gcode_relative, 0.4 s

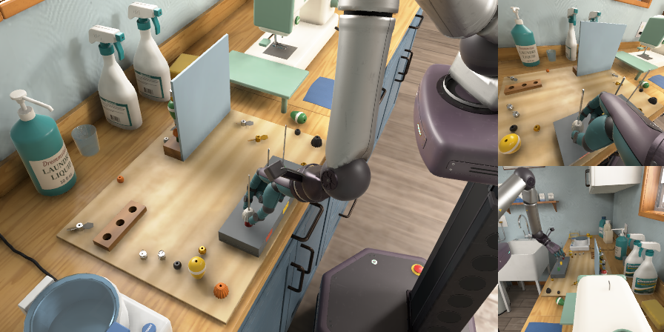R 449 249 956, 43 25 -87, 50 -87 0, 11, tips 14 28 125, 15 64 126, 7 44 67, -10 41 59, -21 41 54. Base. Camera 338 780 1608, 15 -70 -70, -98 -22 0

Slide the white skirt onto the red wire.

G91 G1 X-19.2 Y-1.4 Z50.1 A-5.3 B1.2 C2.5 S20.8
M100 (thumb) 1.4 -7.4 0.1
M100 (index) -0.1 9.1 0.2
M100 (middle) 0.1 0.0 5.1
M100 (ring) 0.1 -1.6 2.6
M100 (little) 0.0 -1.7 2.6
